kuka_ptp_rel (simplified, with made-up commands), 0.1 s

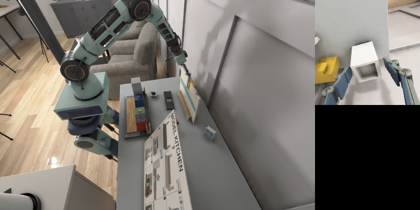R joints -6 53 28 92 -68 31 76, 633 241 80, 41 2 -91, -3 100 0, 80. Torso joints 400. Base. Camera 313 -602 698, 7 68 -73, 99 -16 -5

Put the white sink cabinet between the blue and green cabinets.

PTP_REL {A1 -0.06, A2 0.15, A3 -0.14, A4 -0.06, A5 -0.12, A6 -0.12, A7 0.10}
